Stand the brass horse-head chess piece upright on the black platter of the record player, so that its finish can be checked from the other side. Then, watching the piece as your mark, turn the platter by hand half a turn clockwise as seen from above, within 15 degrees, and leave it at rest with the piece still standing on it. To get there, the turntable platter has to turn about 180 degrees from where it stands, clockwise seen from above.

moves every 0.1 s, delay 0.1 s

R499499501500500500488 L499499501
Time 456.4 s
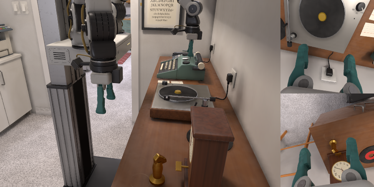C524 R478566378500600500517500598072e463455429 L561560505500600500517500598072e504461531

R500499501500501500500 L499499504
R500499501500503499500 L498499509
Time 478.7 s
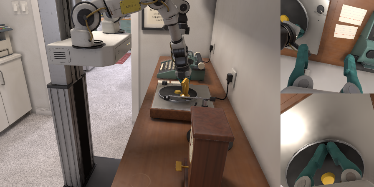C524 R562606515524597509589482458000e515495474 L555560544500600500518500598072e498454546

R499499499
R499495499
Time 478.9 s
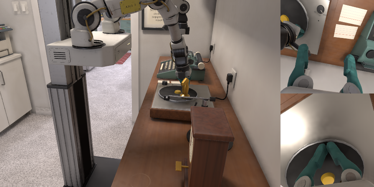C524 R562606515524597509589482458000e515495474 L555560544500600500518500598072e498454546

R499490498500500500540
R499482500500500499540
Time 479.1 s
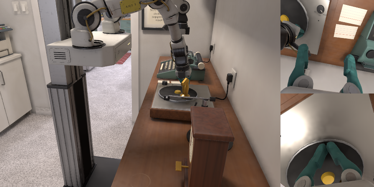C524 R562604515524597509589482458000e515494474 L556560544500600500518500598072e498454546

R498474502500500500540
R494463503500500500540
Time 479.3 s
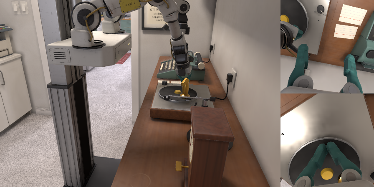C524 R562599515524597509589482458000e514490473 L555560544500600500518500598072e498454546

R488457501500500500540
R480455497500500500540
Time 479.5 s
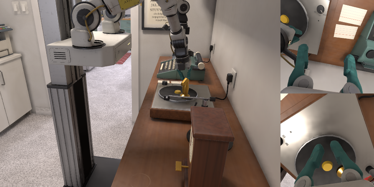C524 R560590516525596509589481458038e511483471 L555560544500600500518500598072e498454546

R474457492500500500534
R474463491
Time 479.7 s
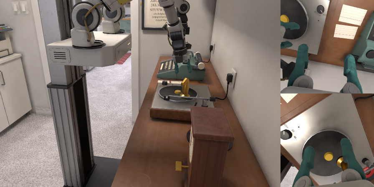C524 R555581514525596510589481458069e506475468 L555560545500600500518500598072e498454546

R477471491
R483480494
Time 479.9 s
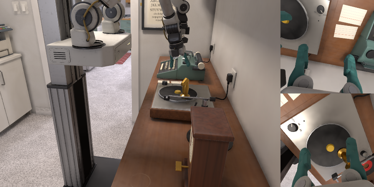C524 R550575513525596509589481458072e502469466 L555560544500600500518500598072e498454546

R489488496
R494494498
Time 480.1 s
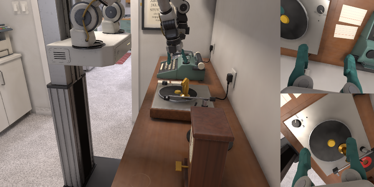C524 R548572512525596509589481458072e499466465 L555560544500600500518500598072e498454546

hold
hold
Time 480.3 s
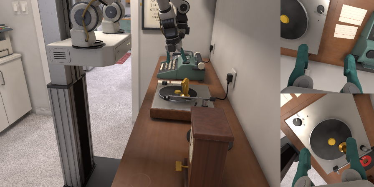C524 R548572512525596509589481458072e499466464 L555560544500600500518500598072e498454546

hold
hold
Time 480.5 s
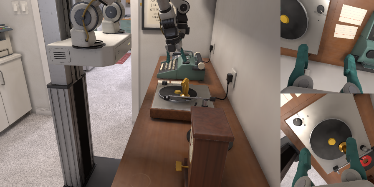C524 R548572512525596509589481458072e499466464 L555560544500600500518500598072e498454546

hold
hold
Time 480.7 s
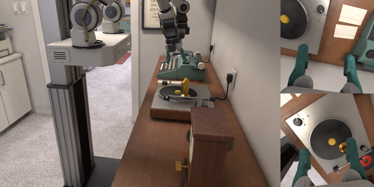C524 R548572512525596509589481458072e499466464 L555560544500600500518500598072e498454546

hold
hold
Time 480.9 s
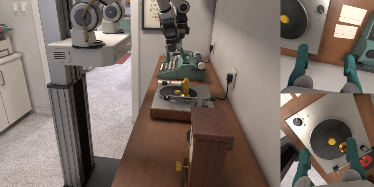C524 R548572512525596509589481458072e499466464 L555560544500600500518500598072e498454546

hold
hold
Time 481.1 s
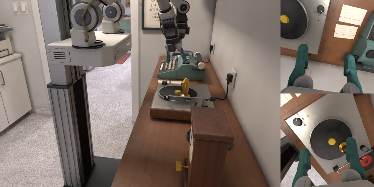C524 R548572512525596509589481458072e499466464 L555560544500600500518500598072e498454546

done
